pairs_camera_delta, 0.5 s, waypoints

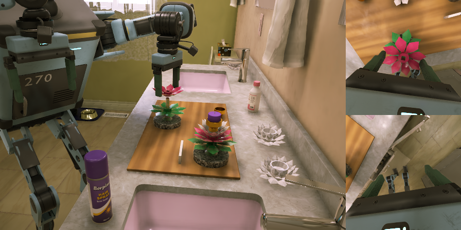R -285 -56 618, -2 91 41, -68 28 -67, 110. L -18 -88 911, -1 92 40, -54 33 -77, 91. Base. Camera 426, 2 -91 -41

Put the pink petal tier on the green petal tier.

R: position x=+0 y=+0 z=+0 | L: position x=+0 y=+11 z=+5 rotation rx=+0.3 ry=-0.6 rz=+0.1 grip=-5 | base forward=+0 left=+0 turn_left=+0.0
